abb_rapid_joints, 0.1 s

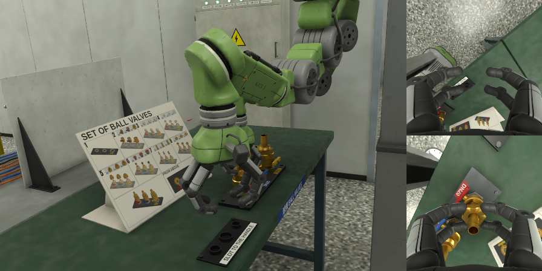R joints -61 12 17 70 137 125 159, 302 204 86, -1 0 -100, 78 62 -1, 21, tips 19 -19 130, 18 18 130, -18 18 130, -18 -19 130. L joints 83 -4 63 54 120 148 -96, 134 642 221, 0 0 -100, 67 74 0, 37, tips 19 27 130, 18 -26 131, -18 -26 130, -18 26 131. Torso joints 848. Base. Camera -140 1168 532, 48 -83 -29, -87 -48 -8
T_ROB_R: MoveAbsJ [-61.0,12.5,17.2,70.2,136.6,124.6,158.8], vmax, fine, tool0;
T_ROB_R: g_MoveTo 20.7;
T_ROB_R: Set_thumb [18.8,-19.1,129.9];
T_ROB_R: Set_index [18.4,17.6,130.2];
T_ROB_R: Set_middle [-18.4,17.7,129.9];
T_ROB_R: Set_ring [-18.4,-19.0,130.4];
T_ROB_L: MoveAbsJ [83.2,-4.0,62.6,54.1,119.7,148.2,-95.7], vmax, fine, tool0;
T_ROB_L: g_MoveTo 37.0;
T_ROB_L: Set_thumb [18.7,26.5,130.3];
T_ROB_L: Set_index [18.4,-26.4,130.6];
T_ROB_L: Set_middle [-18.4,-26.2,130.1];
T_ROB_L: Set_ring [-18.4,26.4,130.8];
Set_torso [847.5];
Set_base [0.0,0.0,0.0];

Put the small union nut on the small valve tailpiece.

T_ROB_R: MoveAbsJ [-61.0,12.6,17.1,70.0,136.6,124.5,158.8], vmax, fine, tool0;
T_ROB_R: g_MoveTo 5.8;
T_ROB_R: Set_thumb [18.8,-14.6,127.4];
T_ROB_R: Set_index [18.4,8.6,125.7];
T_ROB_R: Set_middle [-18.4,9.7,125.9];
T_ROB_R: Set_ring [-18.4,-9.5,125.4];
T_ROB_L: MoveAbsJ [83.2,-3.9,62.5,54.0,119.8,148.2,-95.7], vmax, fine, tool0;
T_ROB_L: Set_thumb [18.7,25.7,130.1];
T_ROB_L: Set_index [18.4,-26.5,130.6];
T_ROB_L: Set_middle [-18.4,-26.3,130.0];
T_ROB_L: Set_ring [-18.4,26.1,130.7];
Set_base [0.1,-0.1,0.0];
